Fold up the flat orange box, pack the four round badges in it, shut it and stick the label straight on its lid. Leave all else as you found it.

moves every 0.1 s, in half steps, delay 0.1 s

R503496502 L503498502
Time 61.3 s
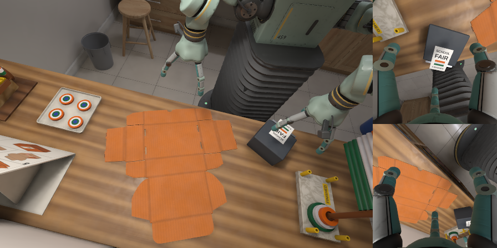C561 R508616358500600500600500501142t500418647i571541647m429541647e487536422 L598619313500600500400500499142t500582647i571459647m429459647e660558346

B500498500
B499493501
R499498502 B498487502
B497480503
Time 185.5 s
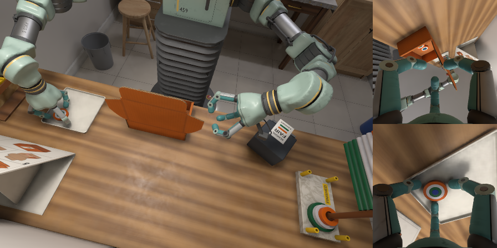C561 R394656336500600499595500532059t500462639i533518639m468519639e398586406 L527615315428569508488500401038t500527632i523487633m476487633e609594364

Ri491495497m509495497
Rt500502501i500501500m499500500
Rt500499504i495498498m504497498
Rt500503502i491495496m509495496
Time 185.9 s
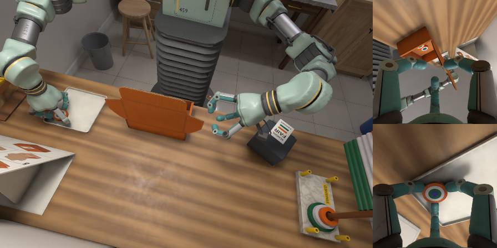C561 R394658336500600500595500532046t500469635i527515634m473515635e398586406 L526615315428569508488500401038t500527632i523487633m476487633e610594364

Rt500505500i490494495m511494495
Rt500507498i488494493m512494492
Rt500508494
Rm511495493
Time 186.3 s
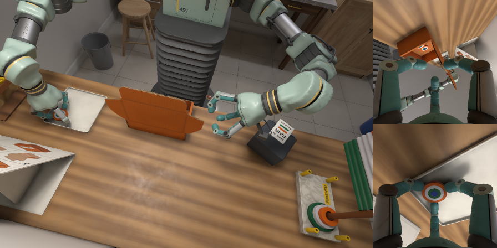C561 R394657336500600499595500532044t500468637i526514633m474514633e398586406 L527615315428569508489500401038t500527632i523487633m476487633e610594364

Ri489495494m511495495
hold
hold
R501464506
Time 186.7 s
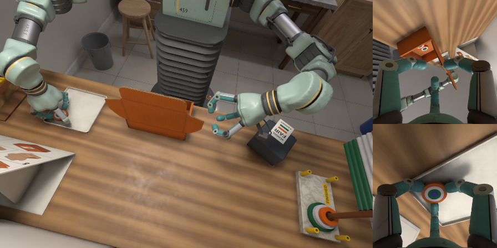C561 R394658336500600499595500532044t500469634i526514633m474514632e398586406 L527615315428569508488500401038t500527632i523487633m476487633e610594364

R507424507501504498500
R534396514500512500500
R570402525500522500500
R610432539500532500500
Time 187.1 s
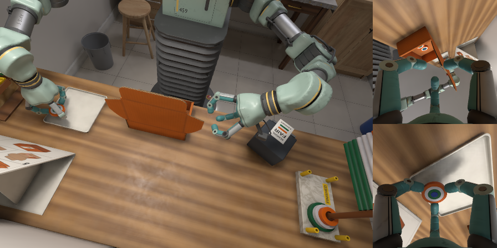C561 R397645337500600500596500528044t500469634i526514632m474514632e396577409 L526615315428569509488500401038t500527632i523487633m476487633e610594364

R635458544500542500500
R649478549501546498500
R653484550501548498500
R656486542501544498500
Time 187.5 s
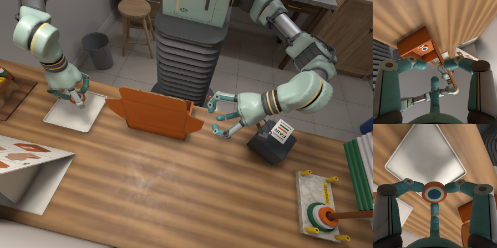C561 R418638344500600499600500506044t500469634i526514632m474514632e395574411 L527615315428569508488500401038t500527632i523487633m476487633e610594364

R658486529501536498500e550492450
R659488505501524498500
R660490486501514498500
R658494470
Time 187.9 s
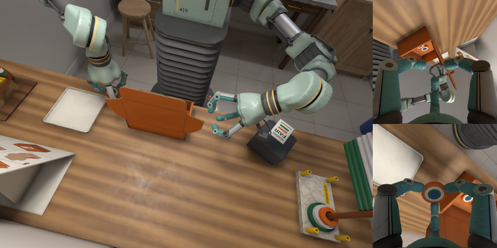C561 R447636349500600500599500483044t500469634i526514632m474514632e403572404 L526615315428569508488500401038t500527632i523487633m476487633e610594364

R654498467
R631518468
R602542474
R559572483
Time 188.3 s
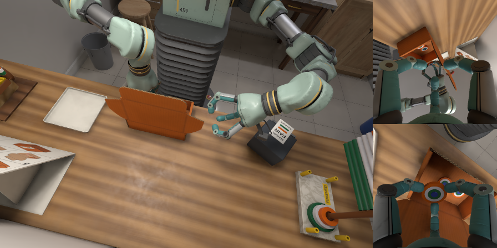C561 R475636342500600500598500480044t500469634i526514632m474514632e422573390 L527615315428569509488500401038t500527632i523487633m476487633e610594364

R523586492
R501572498
R496544502
R498522503
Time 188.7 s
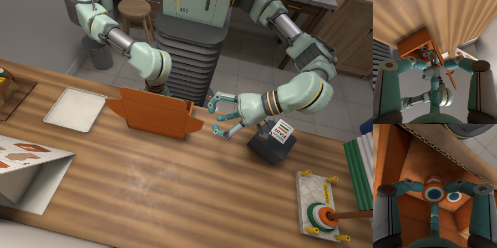C561 R482651340500600500598500480044t500469634i526514632m474514632e429584385 L527615315428569508488500401038t500527632i523487633m476487633e610594364

R499516504
hold
hold
R497498500
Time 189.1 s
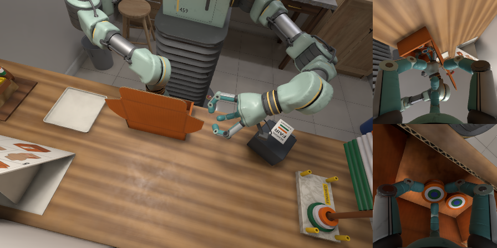C561 R482654340500600500598500480044t500469634i526514632m474514632e429585385 L527615315428569508488500401038t500527632i523487633m476487633e610594364

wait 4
R498496503
R495496504
hold
hold
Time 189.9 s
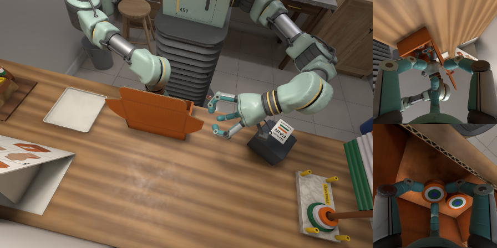C561 R482654340500600500598500480044t500469634i526514632m474514632e429585385 L527615315428569508488500401038t500527632i523487633m476487633e610594364

hold
R499496502t500505498i492496496m508496497
R499492502t500502499i497498499m503498499
R498490503t500499500i501500500m499500500
R498488503t500499502i501501500m498501500
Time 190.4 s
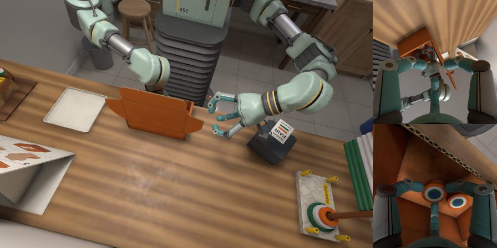C561 R482654340500600500598500480046t500468634i527514633m473515633e429585386 L527615315428569508488500401038t500527632i523487633m476487633e610594364

R498490503t500497505i502502501m498502502
R500482503t500495506i503502503m497502503
R504448505494500501500t500497503
R504408508490500503500t500500499i504502504m497502503
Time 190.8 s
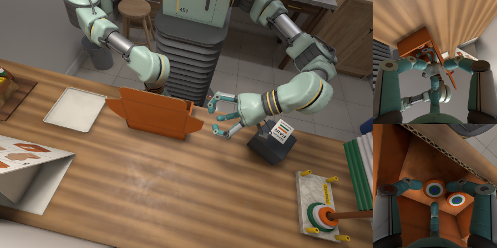C561 R482652340500600500598500480053t500464640i529516635m470517635e428584386 L527615315428569508488500401038t500527632i523487633m476487633e610594364

R503380510488488504500t500501498
R502376511489474505500i501501502m499501502
R499388509493456507500t500500499
R497404508494444508500t500499500
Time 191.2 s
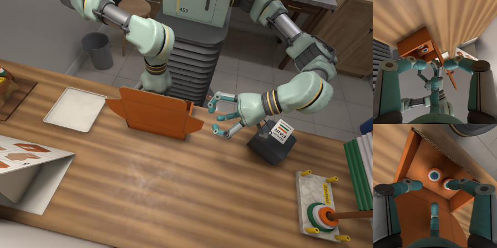C561 R483631341498600493600501490057t500464638i532518638m468518638e427571388 L527615315428569508488500401038t500527632i523487633m476487633e610594364

R495414507496438509500
R493418507497436508500
R491418509499436509500
R491420509497436510500
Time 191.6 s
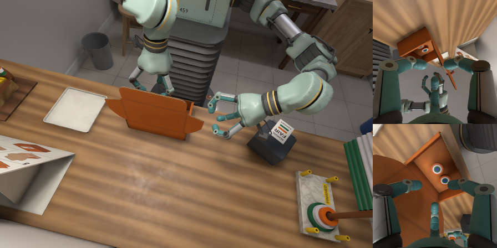C561 R482615341496599489596507529057t500464638i532518638m468518638e428558391 L527615315428569509488500401038t500527632i523487633m476487633e610594364

R493420507496436509500
R493422507496436509500
R490424500497436508500
R489430492499434509500
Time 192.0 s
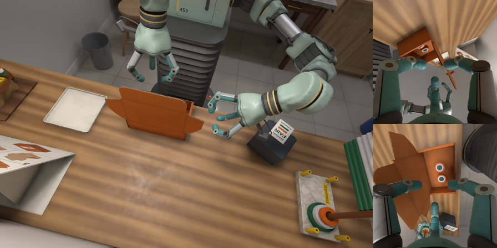C561 R480601342496599485576513564057t500464638i532518638m468518638e429548396 L527615315428569509488500401038t500527632i523487633m476487633e610594364

R484440474500434507500
R481454455503434507500
R475470428504436505500
R473484417504438505500
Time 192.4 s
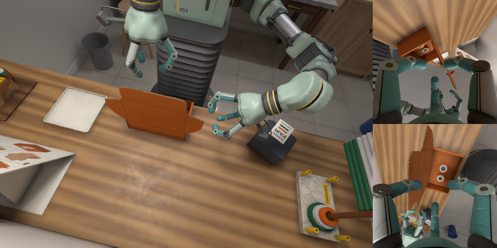C561 R478591336498599485543515589057t500464638i532518638m468518638e432542398 L527615315428569508488500401038t500527632i523487633m476487633e610594364

R480494439502458504500
R488496472
R495496497
hold
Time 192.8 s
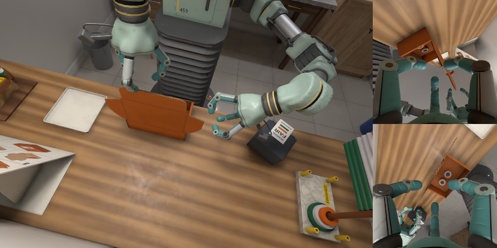C561 R475590326499599486520514597057t500464638i532518638m468518638e439543394 L527615315428569509488500401038t500527632i523487633m476487633e610594364

hold
R498516503500498500500t500502498i497498495m504498495 L485506504498502499500t500496500i496502500m504502500
R496532502t500512494i490494494m511494494 L472518505t500495500
R496540499i490494495 L460524508500504500500i496503500m505503500
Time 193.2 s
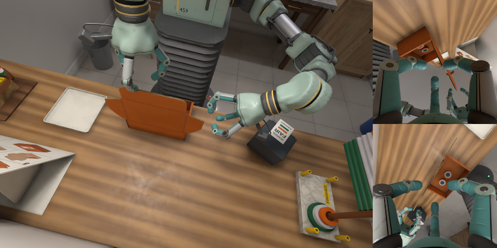C561 R475591326499599486520514597052t500465637i529517636m471517636e439543394 L526616315429569508488500401034t500525632i521488633m478487633e609594364

R493536495t500508497i491495498m509495498 L458524507500504500500t500497500
R496530495 L464522506500504500500t500498499i494503497m506503497
R498528496t500502500i496498500m504498500 L469522505t500499500i499500500m501501500
R498518499t500502500 L473522503t500497498i495503497m505503497
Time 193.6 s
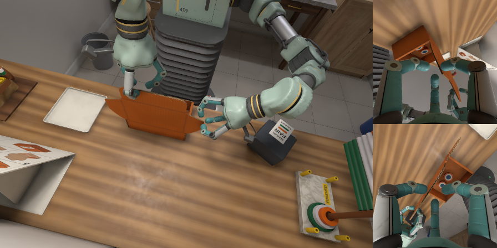C561 R474598325499599486520514597030t500475633i520511632m481511632e437547393 L519621316429570510485500401023t500521632i516491632m484490631e605597363

Rt500503500i499500500m500499500 L474520501t500500501i502499501m498499501
Rt500505499i498499498m503498498 L482512502t500500501
Rt500502500i499500500m501500500
Rt500501499i497498499m504498499
